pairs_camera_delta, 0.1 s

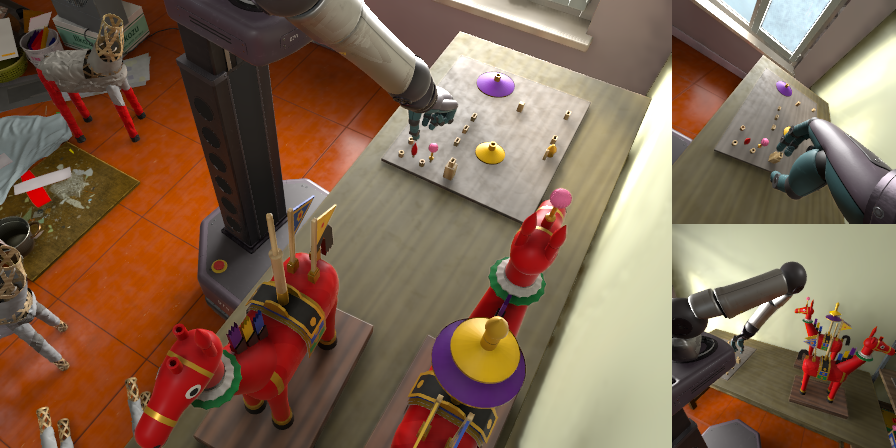R 180 -198 1131, -1 58 81, 65 -61 44, 30, tips 15 24 124, 24 69 125, 6 70 125, -10 40 66, -22 39 60. Base. Camera 1672, 0 -58 -81

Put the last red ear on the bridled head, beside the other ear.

position x=+7 y=-13 z=+71 rotation rx=+0.0 ry=-6.9 rz=-10.4 grip=+1 thumb thumb_x=+0 thumb_y=+0 thumb_z=+0 index index_x=+0 index_y=+0 index_z=+0 middle middle_x=+0 middle_y=+0 middle_z=+0 ring ring_x=+0 ring_y=+0 ring_z=+0 little little_x=+0 little_y=+0 little_z=+0 | base forward=+0 left=+0 turn_left=+0.0
